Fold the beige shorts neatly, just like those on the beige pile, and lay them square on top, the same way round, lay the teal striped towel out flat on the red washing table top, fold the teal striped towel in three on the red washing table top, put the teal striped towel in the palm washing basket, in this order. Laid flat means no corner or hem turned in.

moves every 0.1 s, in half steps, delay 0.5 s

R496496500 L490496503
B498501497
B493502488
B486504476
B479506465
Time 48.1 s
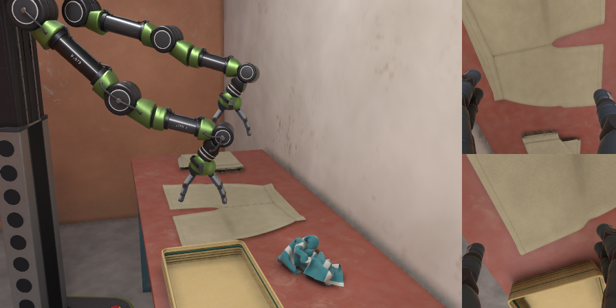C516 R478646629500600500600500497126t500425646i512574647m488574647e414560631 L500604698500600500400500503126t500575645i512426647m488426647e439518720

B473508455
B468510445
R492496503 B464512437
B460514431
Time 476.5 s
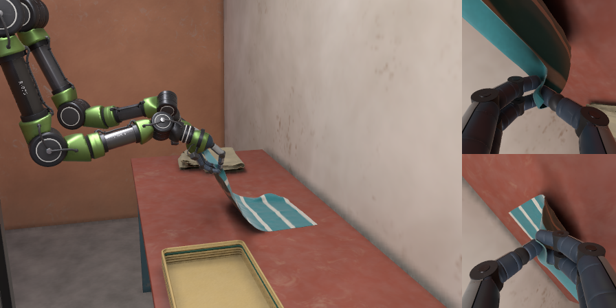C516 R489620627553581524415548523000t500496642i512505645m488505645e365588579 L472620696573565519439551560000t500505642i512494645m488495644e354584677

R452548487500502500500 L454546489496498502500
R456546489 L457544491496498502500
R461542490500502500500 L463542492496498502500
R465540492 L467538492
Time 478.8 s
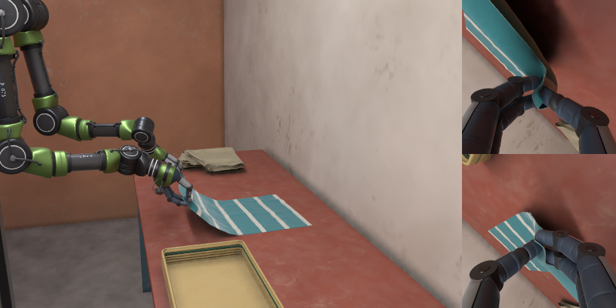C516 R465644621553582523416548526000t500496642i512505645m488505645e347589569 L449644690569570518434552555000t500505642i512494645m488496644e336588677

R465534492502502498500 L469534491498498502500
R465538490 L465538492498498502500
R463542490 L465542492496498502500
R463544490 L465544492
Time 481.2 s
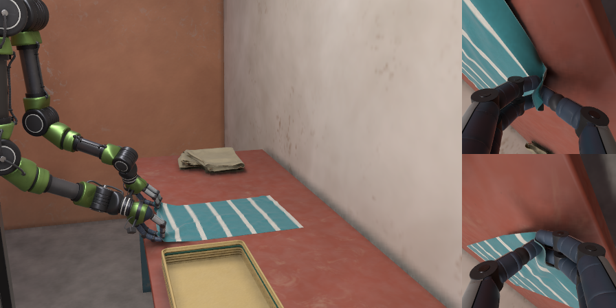C516 R443674615556580524417549527000t500496642i512505645m488505645e342588564 L428674685565576511429554546000t500504642i512494645m488496644e325589678

R498500500 L490500503470512499500
L490500501470512501500
L490500501472512501500i500513494m500512494
R496498498t500510495i500492496m500492496 L492498501480510500500t500491495i500508496m500507496
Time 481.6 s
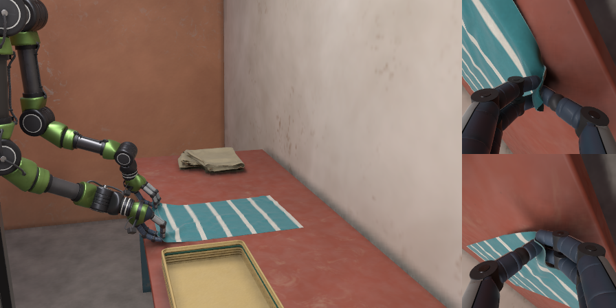C516 R443674615556580523417549527000t500496642i512505645m488505645e342588564 L426675685564576491433561542000t500504642i512494645m488496644e322589678

R496496496t500499500i500501500m500501500 L494496503t500502501i500499500m500497500
R496496496t500488503i500511502m500510502 L494494503t500512503i500491502m500489502
R496494496t500489503i500509502m500509502 L492494501t500512504m500490502
R494494497t500484503i500514502m500513502 L492494501t500515503i500488502m500487502
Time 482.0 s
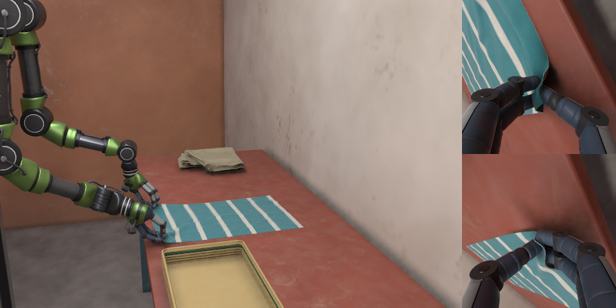C516 R443674615556580523417550527000t500496642i512505645m488505645e342588564 L425675685563574475435567535000t500504642i512494645m488496644e322589678

R494494497t500494501i500505501m500506501 L494494501t500506501i500494501m500494501
R494494497t500493500i500507500m500507500 L494494503t500506500i500493500m500493500
R493494495t500497500i500503500m500503500 L492496503m500497500
R487494491t500496500i500504500m500504500 L487494506t500504500i500496500m500496500
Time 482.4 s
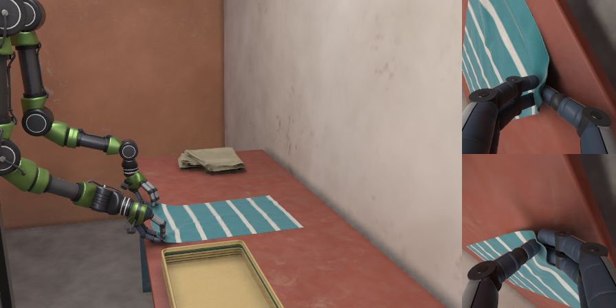C516 R443674615555580523417549527007t500488644i512512646m488512646e341588564 L424674685562572468436570533007t500513644i512488646m488488646e323589678

R481494488t500498500 L479494508t500502500i500498500m500498500
R474494487 L473492511
R474492487 L471494513
R474494487 L471492513
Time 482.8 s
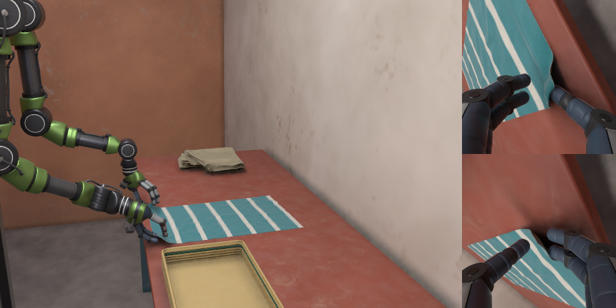C516 R442673615556580523417549527022t500480645i512519647m488519647e340588563 L423673685562572468436570533022t500520645i512481647m488481647e322589678

R474494487 L471494513
R474494487 L473494513
R476492485 L473492513
R481482488 L477482509
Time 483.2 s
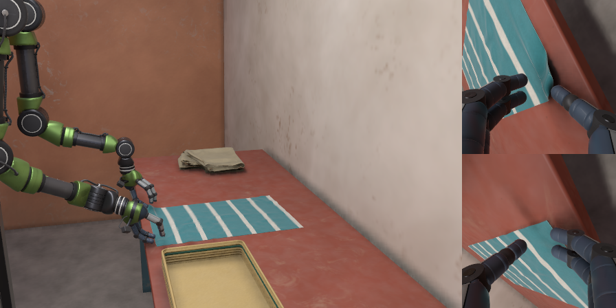C516 R438672612555580523417549527028t500477646i512522647m488522647e337587560 L419672687562572468436570533027t500523645i512478647m488478647e318589677

R485468492 L483468506
R489460493 L486460504
R491458493 L484458502
R491458493 L486458502
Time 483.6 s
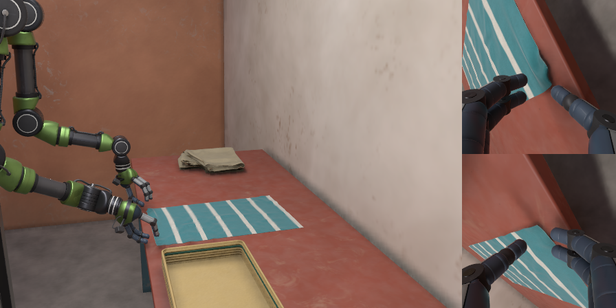C516 R434671610555580523417549527028t500477646i512522647m488522647e334586558 L415671689562572468436570533027t500523645i512478647m488478647e316589676

R491460495 L488460503
R494472497 L490472503
hold
R498496498 L498496500
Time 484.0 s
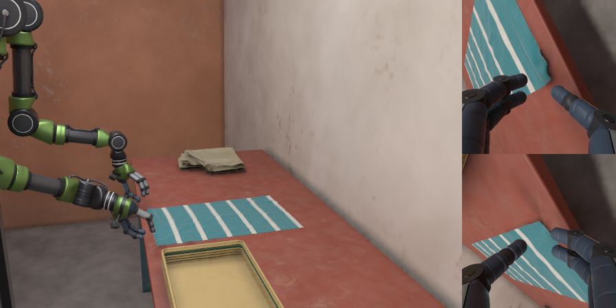C516 R432665608555580524417549527028t500477646i512522647m488522647e329585553 L411665691562572468436570533027t500523645i512478647m488478647e311588674

hold
hold
hold
hold
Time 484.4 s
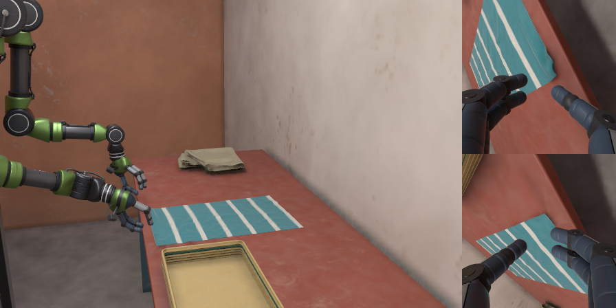C516 R431660608555580523417549527028t500477646i512522647m488522647e327583551 L410660691562572468436569533027t500523645i512478647m488478647e309588673

L500500500
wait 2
L504500498504504504500t500501500i500499500m500499500
L508498497507510505500t500502500i500498500m500498500
L514498496511514509500
L516500496511518511500t500503500i500497500m500497500
L518502496513522513500
L520502498516524514500t500503500i500497500m500497500
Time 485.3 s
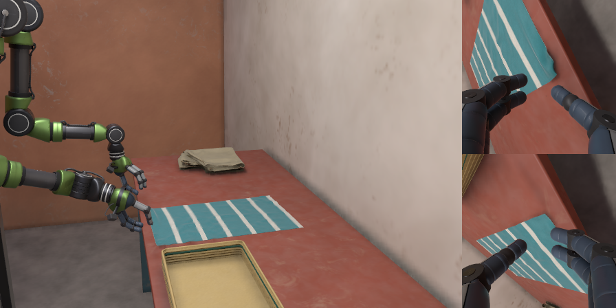C516 R431660608556580523417549527028t500477646i512522647m488522647e326583551 L410660691561572468436569534028t500523645i512478647m488478647e309588673

L522504496518526514500
L522506496520528516500t500503500i500497500m500497500
L523508493520530516500t500502500
L521510494520530518500
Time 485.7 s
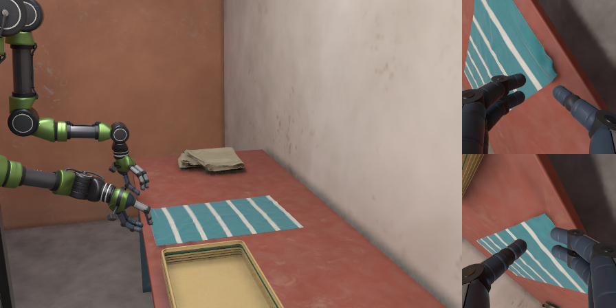C516 R431660608556580523417550527028t500477646i512522647m488522647e326583551 L412660691554577467436563543032t500525646i512476647m488476647e312588675

L521514494520530518500
L521516494520530520500
L521518494522532518500
R498498500 L521518494522532518500
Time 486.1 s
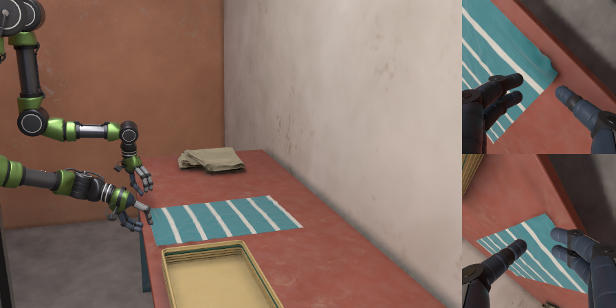C516 R431660608556580523417549527028t500477646i512522647m488522647e326583551 L417662690539586469440550563039t500529646i512473647m488473647e322589678

L519520494520530518500
L519520492520528518500
L515522492520528516500
L515524492517526512500
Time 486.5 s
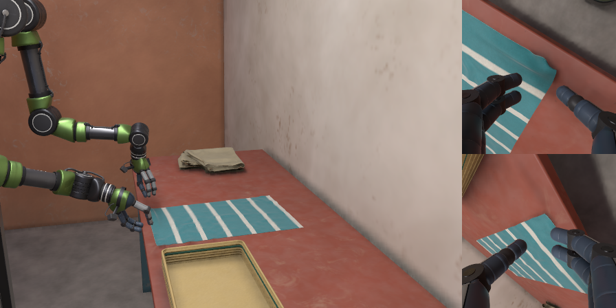C516 R431660608556580523417549527028t500477646i512522647m488522647e326583551 L420665689523594474449534579040t500529646i512472647m488472647e332589679

L511530495517524510500
L509534495517520506500
L507536495515518504500
L506534495512516503500
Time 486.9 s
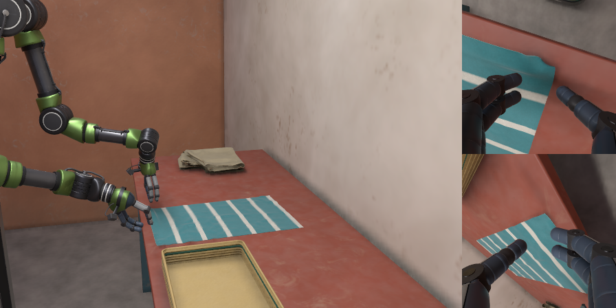C516 R431660608556580523417549527028t500477646i512522647m488522647e326583551 L423668688510598482460520589040t500529646i512472647m488472647e340587679

L504522498
hold
hold
hold
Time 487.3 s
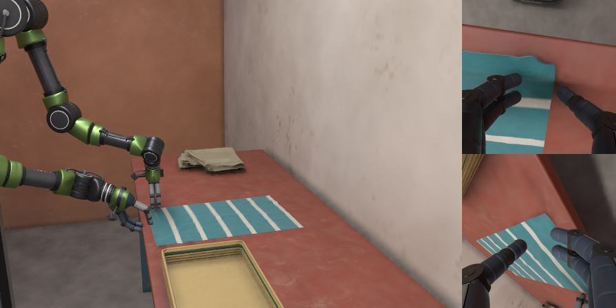C516 R431660608556580523417549527028t500477646i512522647m488522647e326583551 L426675687502600493474507596040t500529646i512472647m488472647e349585677

hold
L500502498t500498500i500502500m500502500
L500502496t500494499i500505499m500505499
Lt500487496i500511497m500510497
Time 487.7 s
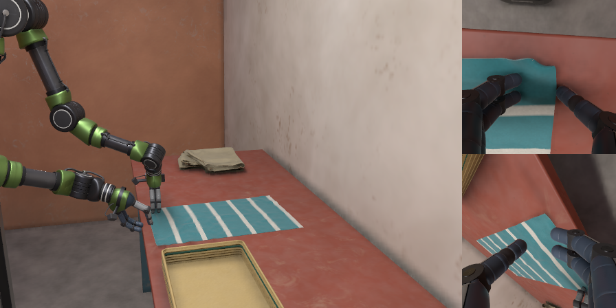C516 R431660608556580523417549527028t500477646i512522647m488522647e326583551 L426678687501600497478503598040t500529645i512472647m488472647e352585677

L499502494t500485496i500512497m500511497
L499502494t500482494i500515496m500514496
L499500494t500485495i500512497m500513497
L500498496498500498500t500491497m500509498
L500498496t500498501i500503500m500503500
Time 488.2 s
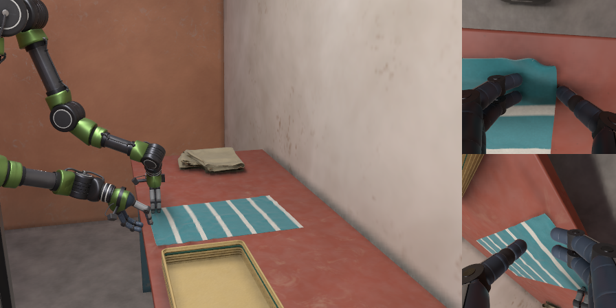C516 R431660608556580523417549527028t500477646i512522647m488522647e326583551 L426678687501600497478503598038t500529645i512473647m488473647e352584676

L499498494t500503504i500499502m500499502
Lt500505504m500497503
L499498494t500506503i500497502m500497502
L499498494t500506503i500496502m500496502
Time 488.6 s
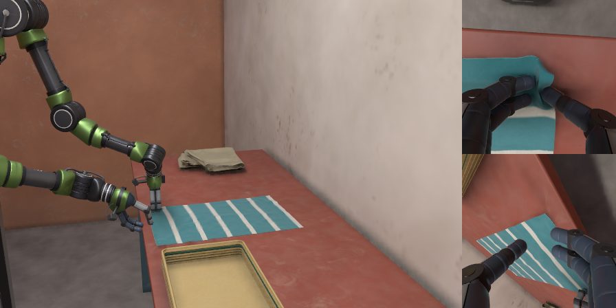C516 R431660608555580523417549527028t500477646i512522647m488522647e326583551 L427678686501600496478504598004t500509640i512488643m488487643e352584676

L499500494t500507503i500495502m500495502
L500500496498500500500i500495502
hold
Lt500504502
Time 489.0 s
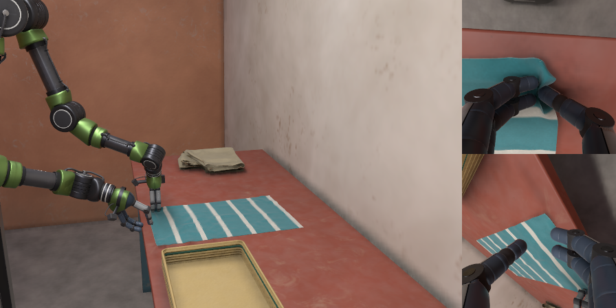C516 R431660608556580523417549527028t500477646i512522647m488522647e326583551 L427678685501600496478505597003t500510642i512490644m488489644e352584676

L498502500
Lt500503501
Lt500497499i500504499m500503499
Lt500493497i500507498m500507498
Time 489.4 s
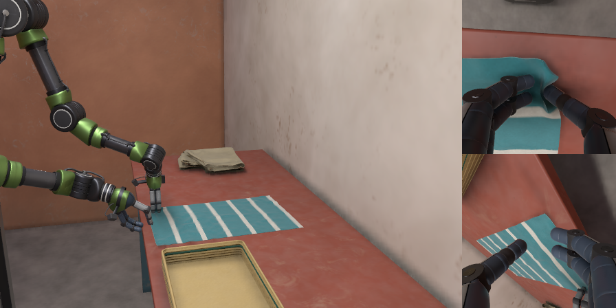C516 R431660608556580524417549527028t500477646i512522647m488522647e326583551 L427678684501600495478505597012t500514644i512486646m488485646e353584676

Lt500490496i500509497m500508497
hold
Lt500497499i500503499m500503499
Lt500501502i500500501m500500501
Lt500503502i500498501m500498501
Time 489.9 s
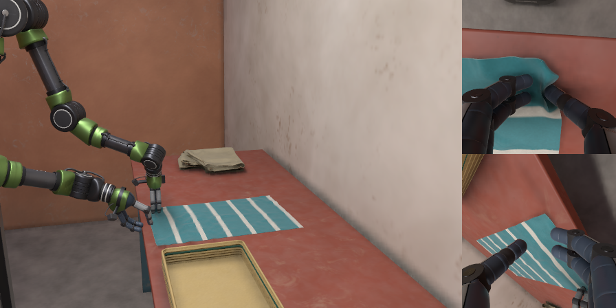C516 R431660608556580524417549527028t500477646i512522647m488522647e326583551 L427678684501600495478505597013t500515645i512485646m488485646e353584676

Lt500504502i500498501m500497501
Li500498501m500498501
Lt500502501
Lt500502501i500498501m500499501
hold
Lt500502501m500499501
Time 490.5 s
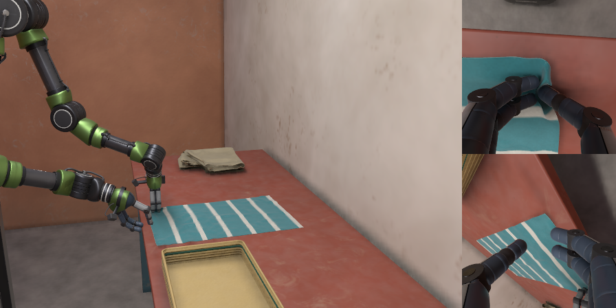C516 R431660608556580524417549527028t500477646i512522647m488522647e326583551 L427678684501600495478505597001t500509643i512491645m488491645e353584676

Lt500501501
L498496500t500498500i500502500m500502500
L498492502t500496499i500503499m500504499
L498488504498500498500
L498484504496500498500t500504502i500498501m500498501
L498482504
L498482504496500500500t500505502
L499482506496500498500
L499482506496500498500
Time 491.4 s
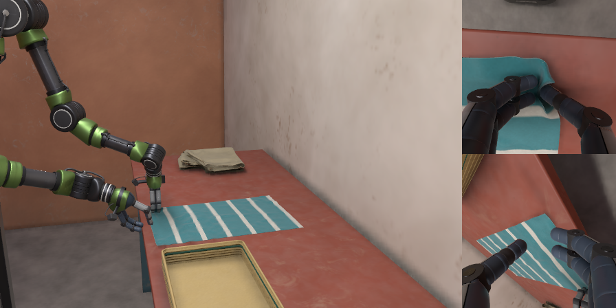C516 R431660608555580523417549527028t500477646i512522647m488522647e326583551 L427677684501600495478505597001t500508644i512491645m488491646e352585676

L500484504
L500488502498500500500
L500492500498500500500
hold
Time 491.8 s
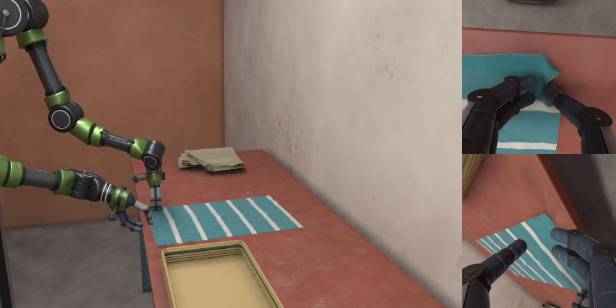C516 R431660608556580524417549527028t500477646i512522647m488522647e326583551 L427675684502600493478508597006t500512646i512489646m488489647e350585677

L498498500
hold
hold
R513500511496498502500 L506498497500502498500
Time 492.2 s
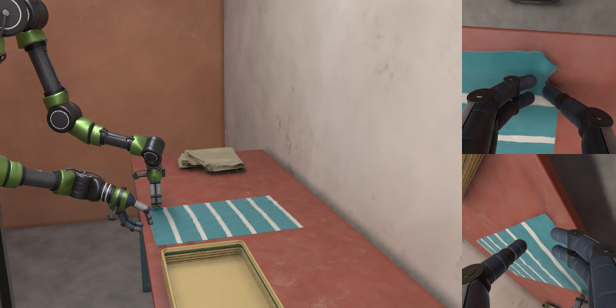C516 R431660608556580523417549527028t500477646i512522647m488522647e326583551 L427672685502600491478510597007t500513646i512489647m488488647e349585677

R529500523493498507500 L513498494498506498500
R546502535487496512500 L523498491498510498500
R555504542484496516500 L529500491496512496500
R560510546482496518500 L531500488496514496500
R561514545480496520500 L531500488496516496500
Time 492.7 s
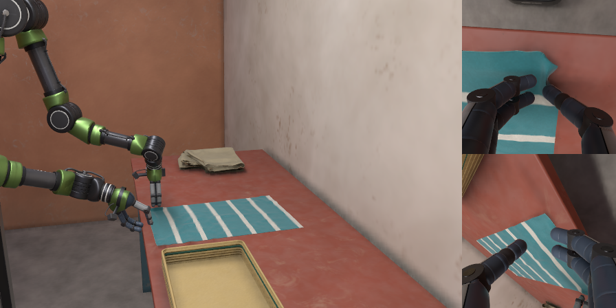C516 R431660608555580523417549527028t500477646i512522647m488522647e327584551 L428672685502599490479510597007t500513646i512489647m488488647e349585677

R561520543478496523500 L531500488496518496500
R559524540478496523500 L529500489495518494500
R556530534478496523500 L527500491495516494500
R551532526480496520500 L525502493496514496500
